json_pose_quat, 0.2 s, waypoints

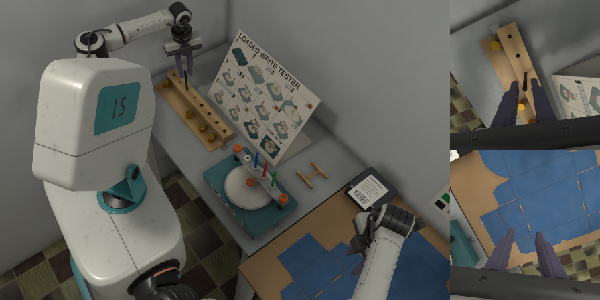R 497 -349 1040, 1 1 -100, -43 -90 -1, 40. L 491 531 956, 0 0 -100, 98 -18 0, 24. Base. Camera 41 -422 1997, 31 46 -83, 85 -53 2
{"right": {"position": [0.497, -0.349, 1.040], "rotation": [0.005, -0.975, 0.223, -0.002], "gripper": 0.040}, "left": {"position": [0.491, 0.531, 0.956], "rotation": [0.001, 0.769, 0.639, 0.000], "gripper": 0.024}, "base": [0.000, 0.000, 0.000]}

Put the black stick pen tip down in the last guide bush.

{"left": {"position": [0.490, 0.531, 0.944]}}
